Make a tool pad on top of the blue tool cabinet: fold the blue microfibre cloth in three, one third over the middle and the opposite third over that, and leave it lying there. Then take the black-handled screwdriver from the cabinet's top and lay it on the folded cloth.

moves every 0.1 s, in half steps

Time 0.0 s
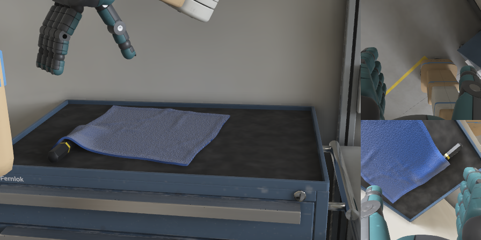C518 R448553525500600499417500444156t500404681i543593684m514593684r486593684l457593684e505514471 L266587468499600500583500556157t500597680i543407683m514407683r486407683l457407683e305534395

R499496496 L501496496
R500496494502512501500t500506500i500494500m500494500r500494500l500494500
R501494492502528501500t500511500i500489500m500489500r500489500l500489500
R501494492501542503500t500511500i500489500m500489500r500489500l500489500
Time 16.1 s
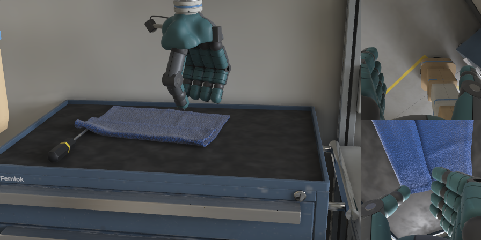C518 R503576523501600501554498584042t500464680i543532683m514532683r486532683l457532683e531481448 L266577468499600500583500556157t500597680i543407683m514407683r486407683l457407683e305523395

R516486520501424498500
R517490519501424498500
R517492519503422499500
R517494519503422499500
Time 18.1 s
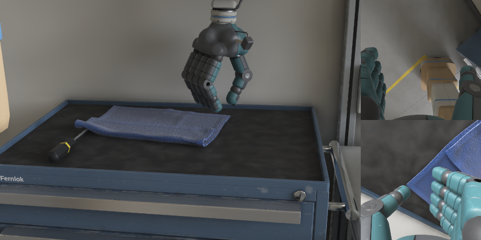C518 R520585550494600498411494456042t500464680i543532683m514532683r486532683l457532683e506504470 L266577468499600500583500556157t500597680i543407683m514407683r486407683l457407683e305523394

R501494492
hold
R499496496
R495500496
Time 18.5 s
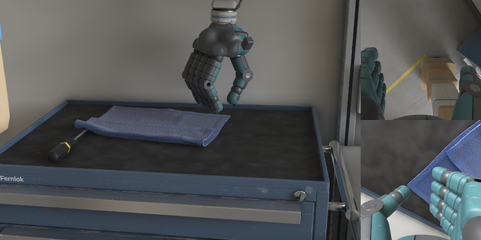C518 R520585550494600498410494456042t500464680i543532683m514532683r486532683l457532683e506504470 L266576468499600500583500556157t500597680i543407683m514407683r486407683l457407683e305523394

R493502495
R494504494501502498500
R494502494503504499500
R494502494
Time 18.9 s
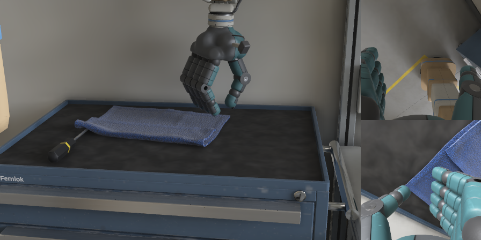C518 R519588550495600499410495458042t500464680i543532683m514532683r486532683l457532683e506505470 L266577468499600500583500556157t500597680i543407683m514407683r486407683l457407683e305523394

R494504494500502500500
R491504495500502500500
R491504495
R494504494500502500500
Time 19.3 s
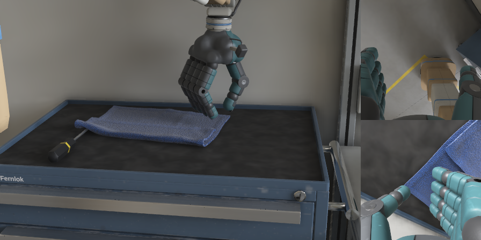C518 R517590550495600499409495459042t500464680i543532683m514532683r486532683l457532683e504506470 L266577468499600500583500556157t500597680i543407683m514407683r486407683l457407683e305523394

R496504494
R496504494
R496506492
R496504492
